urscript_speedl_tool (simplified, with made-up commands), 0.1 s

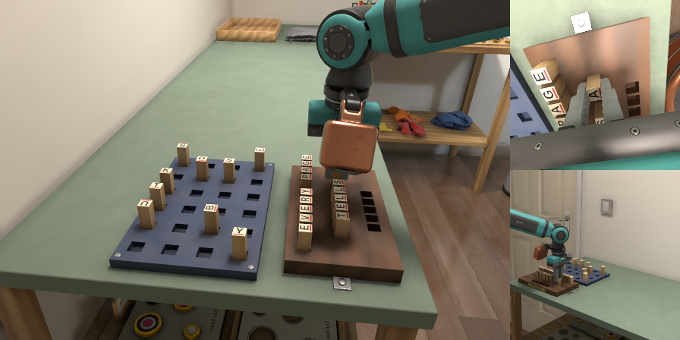R 144 335 599, 0 100 0, 99 0 -12, 17. Camera 371, 0 49 87, 100 -1 0

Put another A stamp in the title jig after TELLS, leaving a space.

speedl(in_tool([0.001, 0.000, 0.009, -0.03, 0.00, 0.00]), a=5)
rq_move(186)
